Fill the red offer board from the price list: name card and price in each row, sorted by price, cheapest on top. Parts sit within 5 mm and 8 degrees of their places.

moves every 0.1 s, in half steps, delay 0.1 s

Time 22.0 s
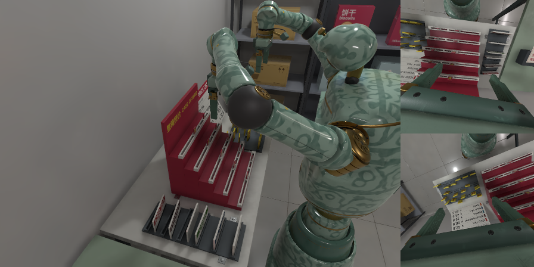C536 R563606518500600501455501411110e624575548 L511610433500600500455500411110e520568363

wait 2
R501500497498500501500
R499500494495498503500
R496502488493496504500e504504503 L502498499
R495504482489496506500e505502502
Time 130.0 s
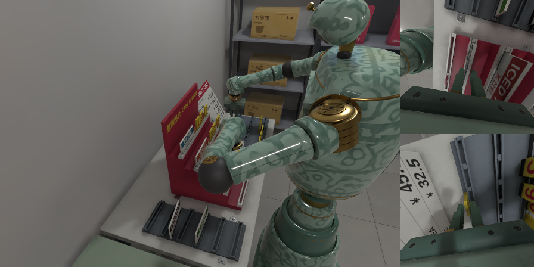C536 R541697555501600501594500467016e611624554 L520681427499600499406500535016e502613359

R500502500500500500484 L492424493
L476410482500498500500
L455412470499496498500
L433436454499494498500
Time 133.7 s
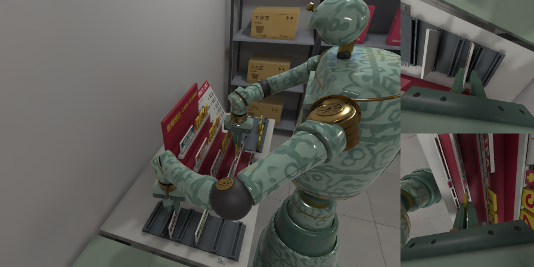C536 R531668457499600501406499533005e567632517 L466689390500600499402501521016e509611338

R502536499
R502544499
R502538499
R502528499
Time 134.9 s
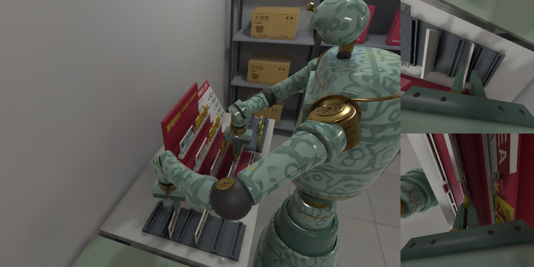C536 R531682457499600501406499534005e574643513 L466689390500600499402501521016e509611338

R500500500500500500511
hold
hold
hold
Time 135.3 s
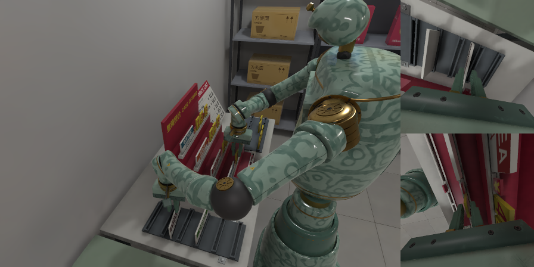C536 R531682457499600501406499534016e574643513 L466689390500600499402501521016e509611338

R502498499
R502492499
R500482500
R501460502500502500500e484474507
R504442505500506500500e475458518
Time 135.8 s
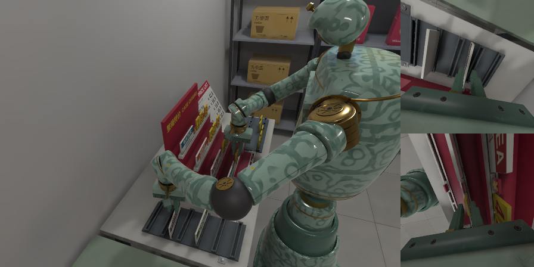C536 R531679457499600501406499534016e573642514 L466689390500600499402501521016e509611338

R511440510500522500500e477450531
R518454520500542500500e485450540
R526476532500562500500e503464545
R531498539500578500500e518480549
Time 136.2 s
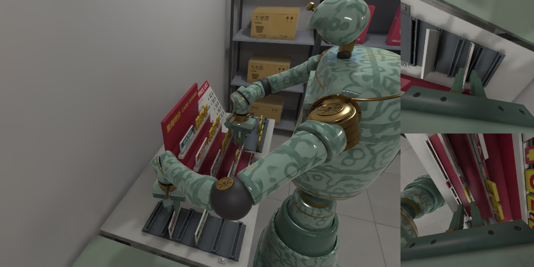C536 R534668461499600500416499555016e569632520 L466689390501600499402501521016e509611338

R534512541499584498500e529490548
R534518541499586498500e534492546
R534522541500586500500e538496544
R535522543502586499500e539498542
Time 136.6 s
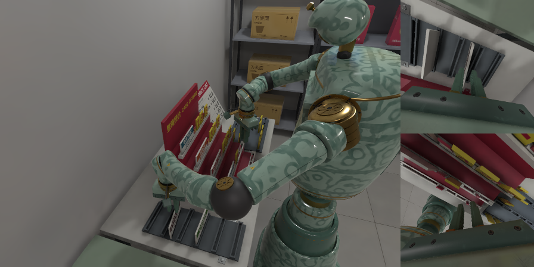C536 R541671469499600500464499593016e575629531 L466689390500600499402501521016e509610338

R535522543499586498500
R534522541499584498500
R534524541500584500500
R534522541502586499500
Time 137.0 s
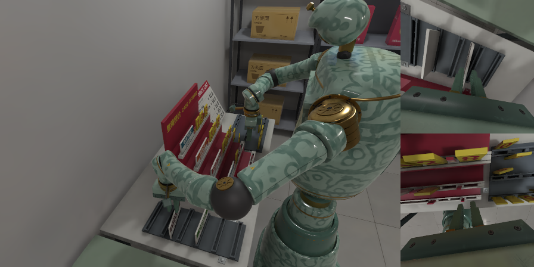C536 R549676479499600500527500596016e584629540 L466689390500600499402501521016e509611338

R534522541502586499500e552502531
R534522541500584500500
R537522542500584500500
R537522542500586500500
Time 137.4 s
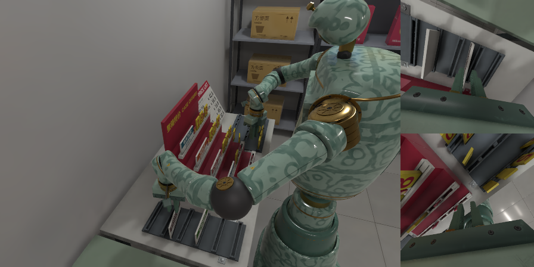C536 R556681488499600500579501561016e595628547 L466689390500600499402501521016e509610338

R534522541500586500500
R534522541499584498500
R531520539499578498500
R528518533500570500500
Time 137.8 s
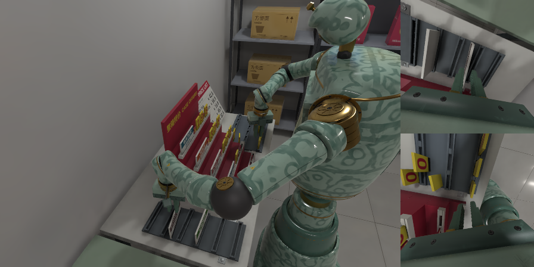C536 R564686497500600500600500502016e608627552 L466689390500600499402501521016e509611338

R520512524500550500500
R511506515500528500500
R505502506502512499500
hold
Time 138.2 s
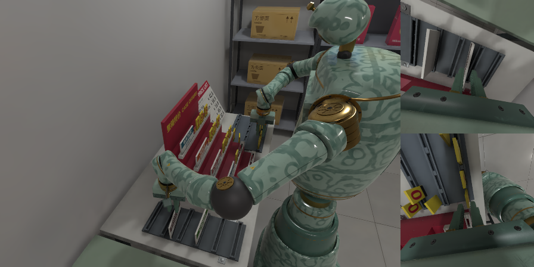C536 R567688502499600500595501470016e616626555 L466689390500600499402501521016e509611338

R500498500500500500500
hold
hold
R502514499500502500500
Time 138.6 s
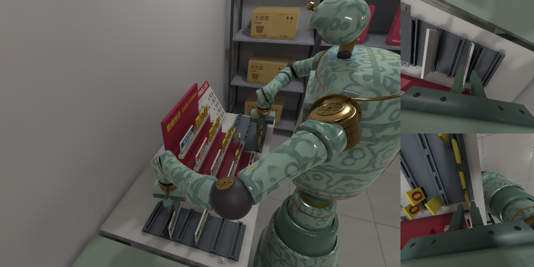C536 R567688502499600500595501469016e616625555 L466689390500600499402501521016e509610338

R500530500500506500500
R500536500
R500534500500502500500
R502526499
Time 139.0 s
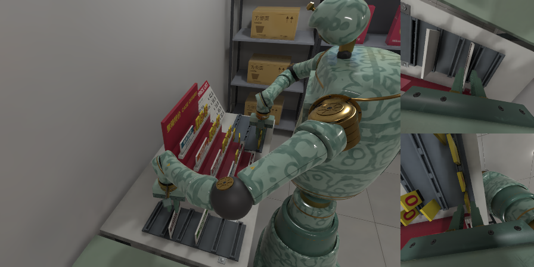C536 R567695502500600500594500467016e616628553 L466689390500600499402501521016e509611338

R503516501
R500506500
R500502500500500500484
hold
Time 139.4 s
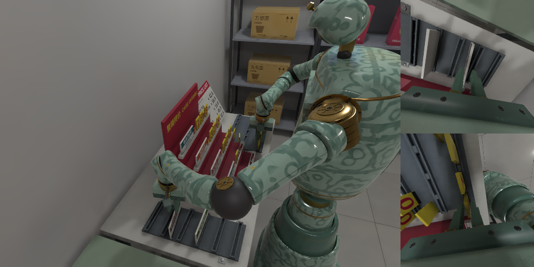C536 R567698502500600500594500466016e617630553 L466689390500600499402501521016e509610338

hold
hold
hold
R500494500
R500486500
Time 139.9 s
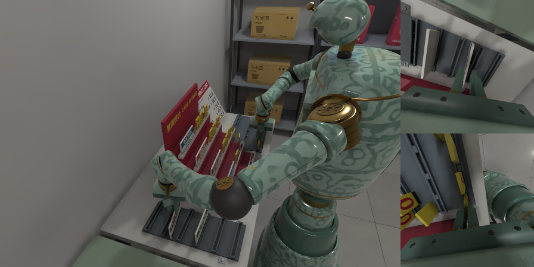C536 R567698502500600500594500466005e617630553 L466689390500600499402501521016e509611338

R499462498
R498438495
R485424481e464482503
R465422463
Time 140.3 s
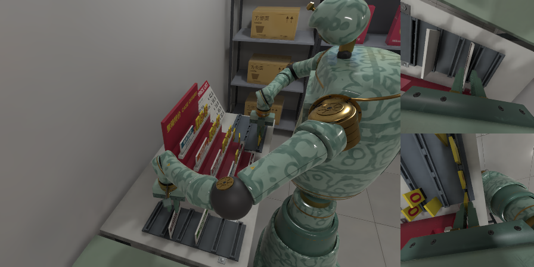C536 R567688501499600500594501466005e615626554 L466689390500600499402501521016e509611338

R443430443
R428442425
R422450417
R422454417
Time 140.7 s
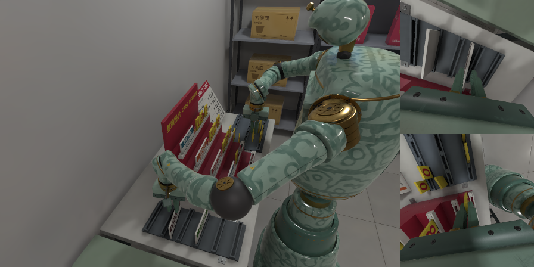C536 R554674488500600501594500466005e596623550 L466689390500600499402501521016e509611338

R426466420e404486434
R432482428
R450494448
R471502469
